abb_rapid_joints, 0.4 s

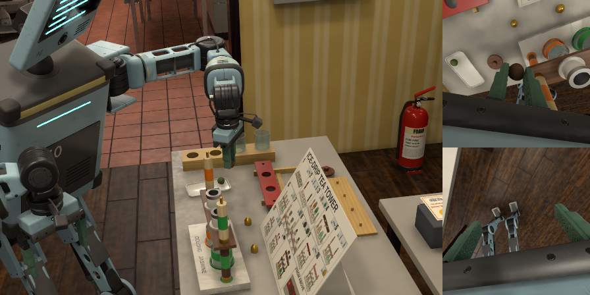R joints 116 58 -85 118 -82 98 -114, 419 -270 317, 0 0 -100, -10 -100 0, 110. L joints 109 72 -93 121 -92 87 -117, 398 347 227, -1 1 -100, 24 -97 -1, 23. Torso joints 459. Base. Camera 1276 -770 1055, -55 68 -48, 79 61 -6
T_ROB_R: MoveAbsJ [116.0,58.4,-84.8,118.2,-82.3,97.6,-113.9], vmax, fine, tool0;
T_ROB_R: g_MoveTo 110.0;
T_ROB_L: MoveAbsJ [109.3,71.9,-93.1,121.1,-92.0,87.4,-117.0], vmax, fine, tool0;
T_ROB_L: g_MoveTo 23.0;
Set_torso [458.7];
Set_base [0.0,0.0,0.0];

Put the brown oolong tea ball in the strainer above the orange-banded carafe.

T_ROB_R: MoveAbsJ [116.1,58.4,-84.8,118.3,-82.3,97.6,-113.9], vmax, fine, tool0;
T_ROB_L: MoveAbsJ [111.1,57.5,-89.3,118.9,-88.8,91.2,-114.8], vmax, fine, tool0;
T_ROB_L: g_MoveTo 19.1;
Set_base [0.1,0.1,0.0];
